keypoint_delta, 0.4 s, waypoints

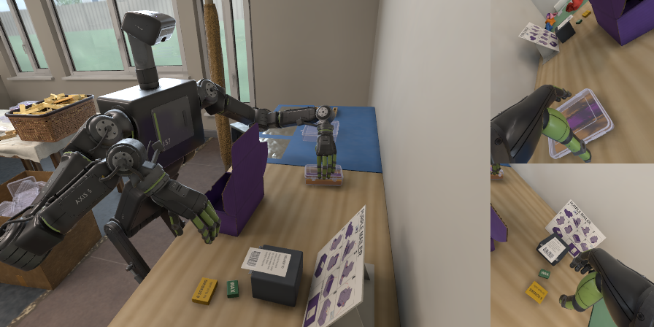R -146 439 532, 0 100 0, 99 0 -13, 59, tips 15 10 124, 21 85 125, 4 84 125, -12 85 122, -27 87 109. L 262 606 1078, -1 100 0, 17 0 98, 96, tips 15 18 120, 21 -108 123, 4 -111 123, -13 -112 118, -28 -109 99. Base. Camera 658, -3 46 89, 100 8 0

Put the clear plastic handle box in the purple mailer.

R500500500495500500504500499t500500500i500500500m500500500r500500500l500500500 L500524500499499495501500504t500499500i500494497m500500500r500500500l500500500 B500500500
